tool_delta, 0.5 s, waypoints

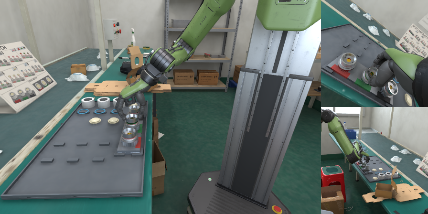R -99 317 597, -3 100 -2, -100 -3 -8, 38, tips 15 20 124, 23 73 125, 7 73 125, -10 42 56. Base. Camera 1150, 1 43 90, 100 -1 0

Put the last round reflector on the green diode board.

R501500504501500500505t500497500i500503500m500503500r500499500 B500500500
